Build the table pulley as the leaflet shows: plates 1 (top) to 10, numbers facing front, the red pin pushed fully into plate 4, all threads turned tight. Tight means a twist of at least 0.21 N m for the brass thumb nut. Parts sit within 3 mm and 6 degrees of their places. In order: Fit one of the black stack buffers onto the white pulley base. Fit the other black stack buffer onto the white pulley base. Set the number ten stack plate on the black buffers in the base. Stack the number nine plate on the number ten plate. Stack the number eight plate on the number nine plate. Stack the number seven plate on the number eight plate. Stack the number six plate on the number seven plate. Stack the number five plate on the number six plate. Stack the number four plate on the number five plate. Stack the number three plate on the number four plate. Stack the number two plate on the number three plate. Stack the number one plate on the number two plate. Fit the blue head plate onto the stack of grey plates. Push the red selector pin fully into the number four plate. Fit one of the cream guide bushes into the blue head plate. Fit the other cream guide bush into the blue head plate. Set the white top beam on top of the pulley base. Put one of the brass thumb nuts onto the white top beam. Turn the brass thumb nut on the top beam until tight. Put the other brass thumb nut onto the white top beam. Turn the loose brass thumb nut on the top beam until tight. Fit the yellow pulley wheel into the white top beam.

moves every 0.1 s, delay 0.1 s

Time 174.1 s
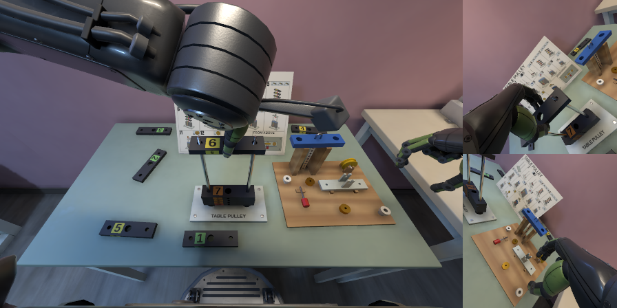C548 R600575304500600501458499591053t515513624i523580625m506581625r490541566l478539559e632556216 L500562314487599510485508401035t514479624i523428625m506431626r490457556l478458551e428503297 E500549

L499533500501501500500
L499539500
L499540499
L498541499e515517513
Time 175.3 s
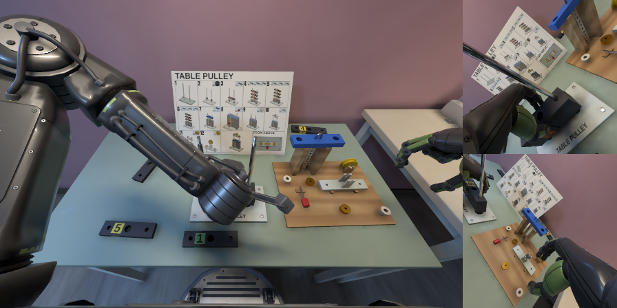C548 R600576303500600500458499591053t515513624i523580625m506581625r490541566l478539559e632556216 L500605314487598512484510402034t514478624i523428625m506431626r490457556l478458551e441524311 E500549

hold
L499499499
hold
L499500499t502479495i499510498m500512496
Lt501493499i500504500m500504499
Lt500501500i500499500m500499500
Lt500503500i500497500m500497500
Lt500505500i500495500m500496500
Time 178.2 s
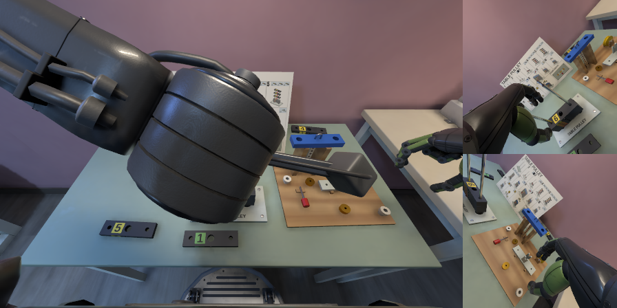C548 R600576304500600501458499591053t515513624i523580625m506581625r490541566l478539559e632556216 L502560299492599511485510402056t515489624i524418626m506418625r490460566l478461560e431500296 E500549

hold
hold
hold
hold
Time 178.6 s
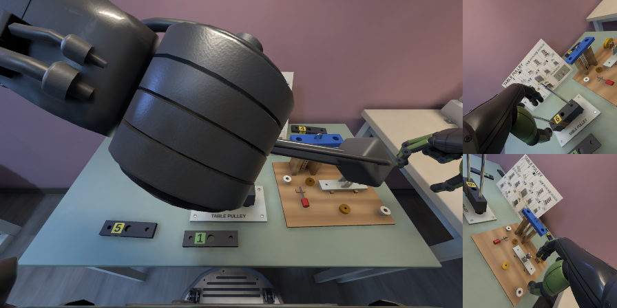C548 R600576304500600501458499591053t515513624i523580625m506581625r490541566l478539559e632556216 L502559299492599511485509402056t515489624i524418626m506418625r490460566l478461560e431500296 E500549

R499498500 L499498500
R499494500e500496501 L499494500e501494499
R499487501e500490501 L499488500e501487499
R499481501e500483501 L499482501e501481500
R499478500e500479501 L499478501e501479500
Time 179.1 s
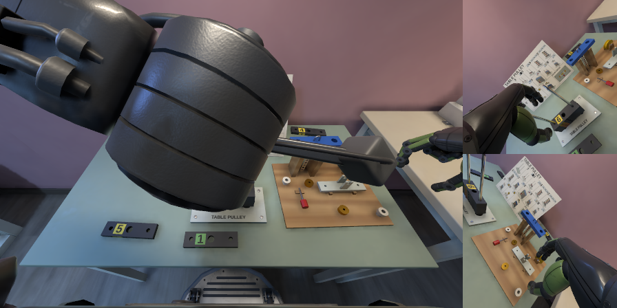C548 R600575304500600501458499591053t515513624i523580625m506581625r490541566l478539559e632557216 L502558299492599511485510402056t515489624i524418626m506418625r490460566l478461560e431500295 E500549

R499473500e501477502 L499473501e500477499
R499474500e501478502 L499474500e500477499
R499477500e500478501 L499478500e501478500
R499479500e500478500 L499479500e502479500
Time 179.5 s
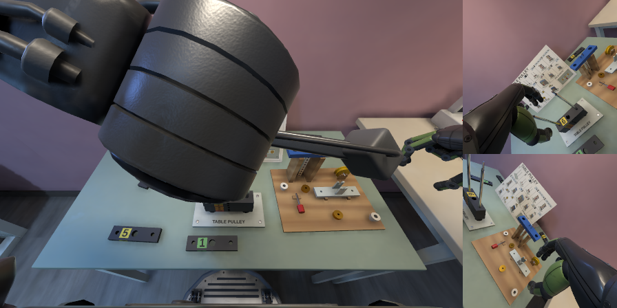C548 R600574304500600501458499591053t515513624i523580625m506581625r490541566l478539559e632557217 L502557299492599511485509402056t515489624i524418626m506418625r490460566l478461560e430499295 E500549

R499479500e500479500 L499479500e501480500
R499480500e500480501 L499480500e501480500
R499479500e500480501 L499480500e501480500
R499479500e500480501 L499480500e501480501
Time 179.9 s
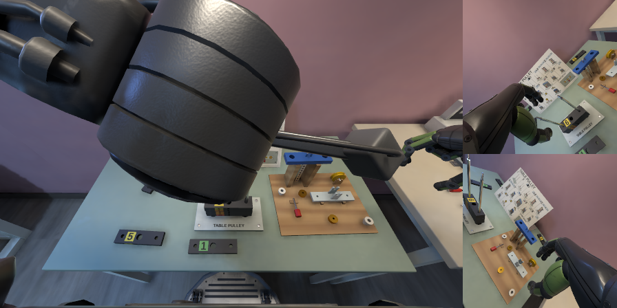C548 R600573304500600501458499591053t515513624i523580625m506581625r490541566l478539559e632556217 L502557299492599511485509402056t515489624i524418626m506418625r490460566l478461560e430499295 E500549

R499480500e500480500 L499480500e501480501
R499480500e500479500 L499480500e501480501
R499480500e500480500 L499480500e501480500
R499479500e500480501 L499480500e501480500
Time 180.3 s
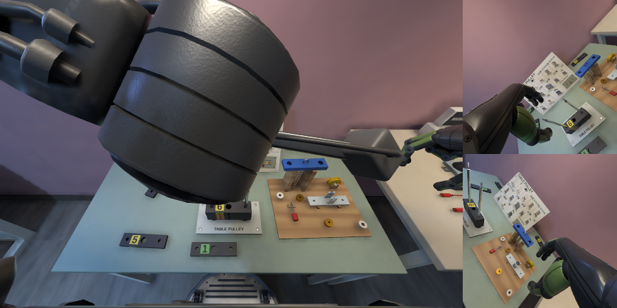C548 R600574304500600500458499591053t515513624i523580625m506581625r490541566l478539559e632556217 L502557299492599511485509402056t515489624i524418626m506418625r490460566l478461560e430499295 E500549

R499480500e500480500 L499480500e501480500
R499480500e500480500 L499481500e501480501
R499480500e500480499 L499481500e502480501
R498483499e499481498 L498484500e502481502
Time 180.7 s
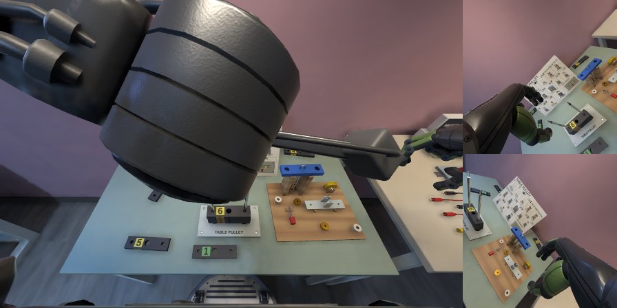C548 R600574304500600501458499591053t515513624i523580625m506581625r490541566l478539559e632556217 L502557299492599511485509402056t515489624i524418626m506418625r490460566l478461560e431499295 E500549

R498489499e499485497 L498489499e502485502
hold
L499499499
R499498499
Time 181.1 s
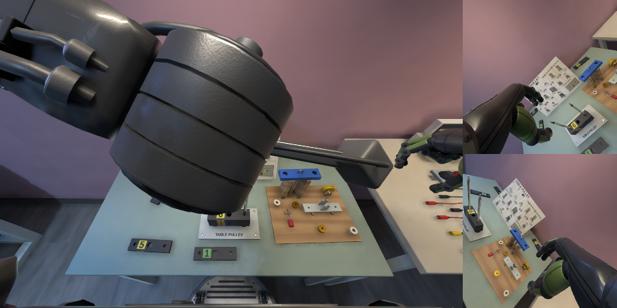C548 R600576303500600500458500591053t515513624i523580625m506581625r490541566l478539559e632557216 L502559299492599511485509402056t515489624i524418626m506418625r490460566l478461560e431500295 E500549

hold
hold
L495504505
L490511513
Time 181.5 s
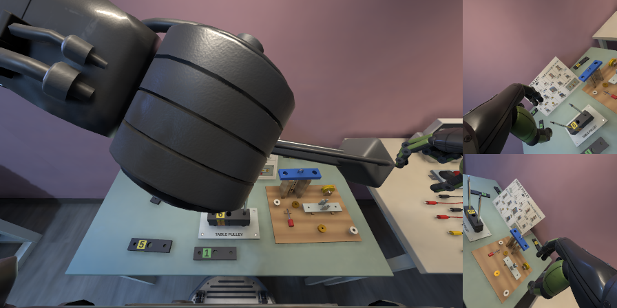C548 R600575304500600501458499591053t515513624i523580625m506581625r490541566l478539559e632557216 L501560299492599511485509402056t515489624i524418626m506418625r490460566l478461560e430501296 E500549

L482521525499501499500
L476529535
L472536539499501499500
L472539539499501499500
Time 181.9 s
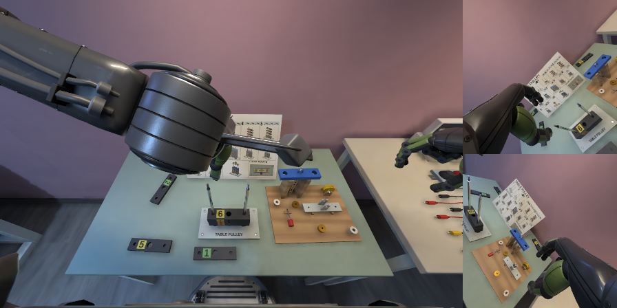C548 R600575303500600501458499591053t515513624i523580625m506581625r490541566l478539559e632557216 L492572313492599509484508402056t515489624i524418626m506418625r490460566l478461560e417513300 E500549

L472543534499501499500e467536503
L474547528499501499500e471536501
L474552520500502499500e474537499
L475555514500502499500e475537497
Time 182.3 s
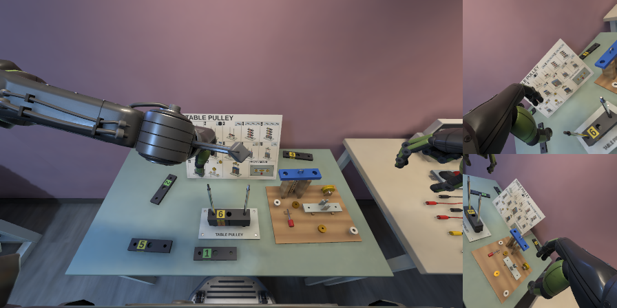C548 R600576303500600501458499591053t515513624i523580625m506581625r490541566l478539559e632557216 L481593326493600507482506402056t515489624i524418626m506418625r490460566l478461560e404529301 E500549

L474556507500502499500e476538494
L473557501499502499500e477539491
L472556495499502499500e476537487
L472555492500502499500e479534485
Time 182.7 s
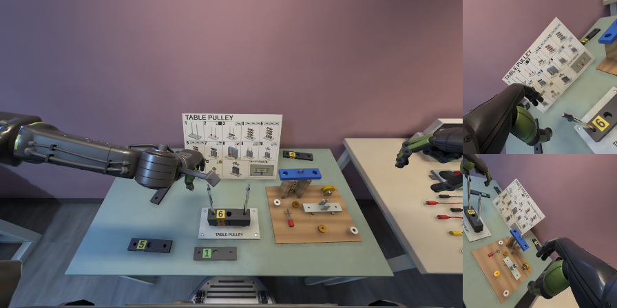C548 R600575303499600501458499591053t515513624i523580625m506581625r490541566l478539559e632557216 L471615328494600506479505402056t515489624i524418626m506418625r490460566l478461560e397542298 E500549

Re500500499 L470551486500502499500e477531479
L467547480499502499500e472531470
L463539473499502498500e467529457
L459533466e464527444
